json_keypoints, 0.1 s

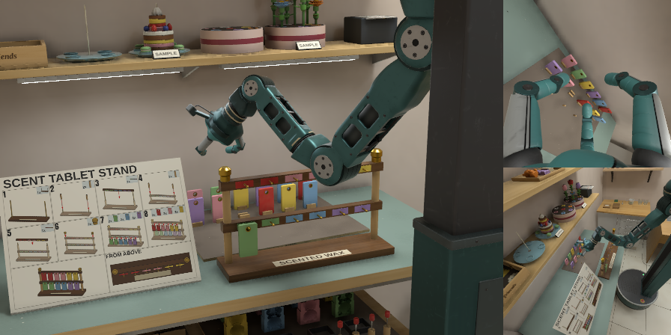R 627 272 266, 81 2 -58, 30 -87 39, 64, tips 0 -40 153, 35 20 153, -35 20 153. Base. Camera -935 697 667, 91 -31 -28, -33 -94 -3
{"arm": {"points": [529.6, 269.3, 336.0, 614.8, 308.1, 250.1, 639.6, 235.1, 282.4], "thumb": [0.0, -40.2, 152.7], "index": [34.7, 20.0, 152.8], "middle": [-34.6, 20.0, 152.8]}, "base": [0.0, 0.0, 0.000]}

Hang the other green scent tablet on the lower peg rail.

{"arm": {"points": [588.4, 253.6, 318.7, 672.2, 293.7, 232.1, 698.4, 221.4, 264.0], "thumb": [0.0, -40.3, 152.7], "index": [34.7, 20.4, 152.7], "middle": [-34.7, 19.6, 152.8]}}
